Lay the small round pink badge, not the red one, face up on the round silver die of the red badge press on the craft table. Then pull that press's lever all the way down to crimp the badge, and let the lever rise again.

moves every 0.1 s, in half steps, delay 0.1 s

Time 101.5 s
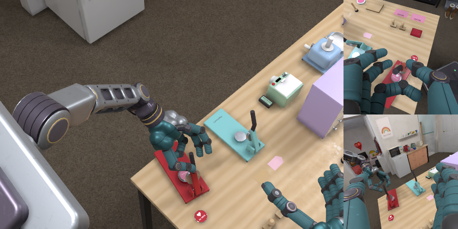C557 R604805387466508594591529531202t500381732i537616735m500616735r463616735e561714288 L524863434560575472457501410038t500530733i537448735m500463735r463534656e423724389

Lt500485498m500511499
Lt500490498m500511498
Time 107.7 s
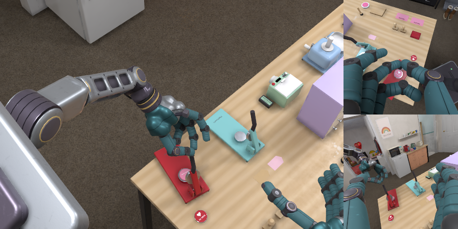C557 R604805387466508594591529531202t500381732i537616735m500616735r463616735e561714288 L522847439559576472457500410000t500515731i537448735m500490731r463534656e420717386

L496492499t500514501i500524500m500484503r500489534
L484478504t500519501i500520500m500485503r500448575
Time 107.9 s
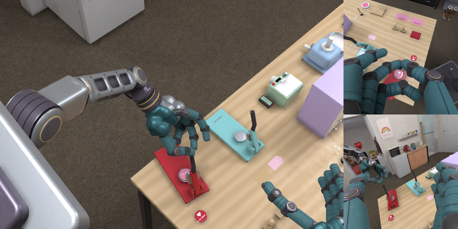C557 R604805387466508594591529531202t500381732i537616735m500616735r463616735e561714288 L522847439559576472457500410000t500515731i537449735m500490731r463534656e420717386

L469462509t500524501i500511500m500475503r500439569
L449448520t500522500i500494499m500477501r500443540
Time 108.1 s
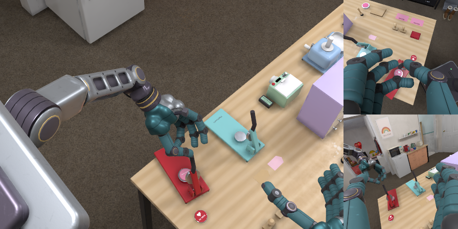C557 R604805387466508594591529531202t500381732i537616735m500616735r463616735e561714288 L520845440559575472458500409021t500527732i537466735m500478734r463511709e419716386

L437446527t500521500i500485500m500477501r500455513
R496496499 L433454530t500520500i500482500m500479501r500469506
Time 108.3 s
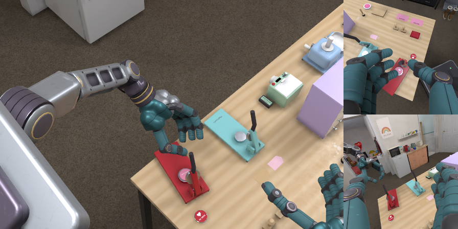C557 R604805387466507594591529531202t500381732i537616735m500616735r463616735e561714288 L515840442560575473458500409048t500540732i537462735m500463734r463474730e416713385

L438466527t500520500i500481500m500481500r500472503e479496507
R498496499 L451476520t500519500i500482500m500481500r500478501
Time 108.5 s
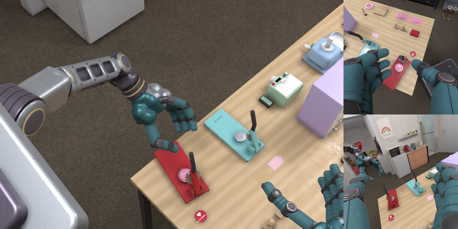C557 R603805387466508594591529531202t500381732i537616735m500616735r463616735e561714288 L509836445560575473458501409072t500551732i537451735m500451735r463453734e412710385

L462482513t500519500i500482500m500481500r500479500
L477490505t500516500i500485500m500485500r500484500
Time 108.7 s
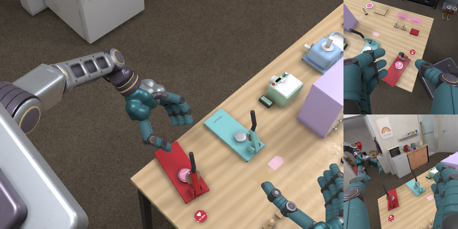C557 R604805387466508594591529531202t500381732i537616735m500616735r463616735e561714288 L504834447560575473458500409094t500562732i537440735m500440735r463440735e409709386

hold
hold
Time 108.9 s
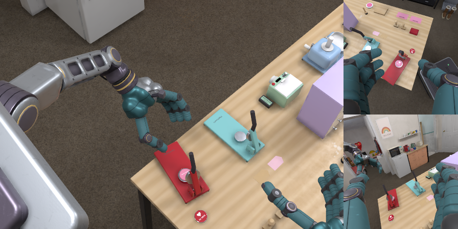C557 R604805387466508594591529531202t500381732i537616735m500616735r463616735e561714288 L502833448560575472458500409113t500572732i537430735m500430735r463430735e408709386

L500496498
hold
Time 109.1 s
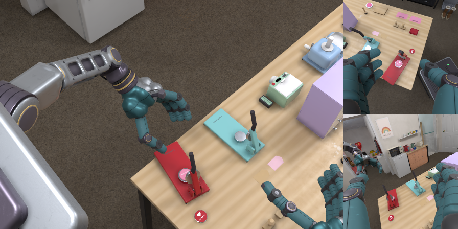C557 R604805387466508594591529531202t500381732i537616735m500616735r463616735e561714288 L502833448559575472457500409118t500574732i537428735m500428735r463428735e408709386

hold
hold
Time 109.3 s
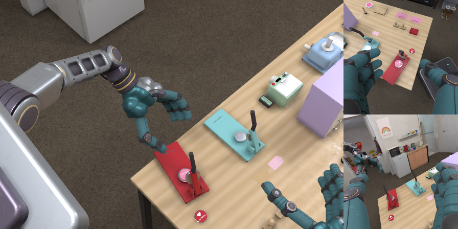C557 R604805387466508594591529531202t500381732i537616735m500616735r463616735e561714288 L502833448559575472457500410118t500575732i537428735m500428735r463428735e408709386

hold
hold
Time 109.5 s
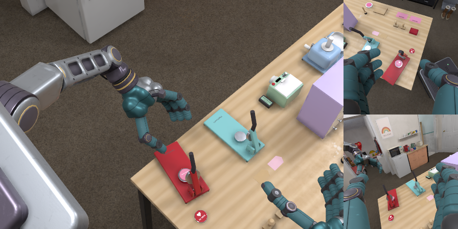C557 R604805387466508594591529531202t500381732i537616735m500616735r463616735e561714288 L502833448559575472457500410119t500575732i537428735m500428735r463428735e408709386

hold
hold
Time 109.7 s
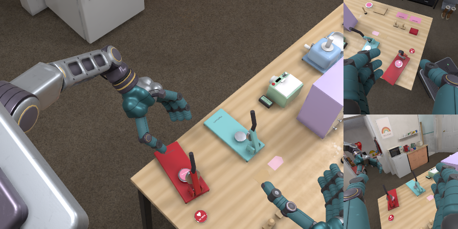C557 R604805387466508594591529531202t500381732i537616735m500616735r463616735e561714288 L502833448559575472457500410119t500575732i537428735m500428735r463428735e408709386

hold
hold
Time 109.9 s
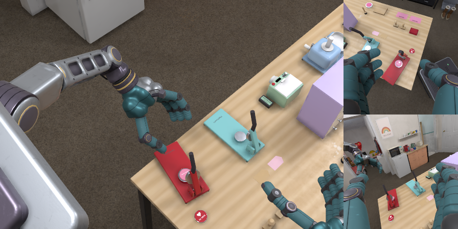C557 R604805387466508594591529531202t500381732i537616735m500616735r463616735e561714288 L502833448559575472457500410119t500575732i537428735m500428735r463428735e408709386

done
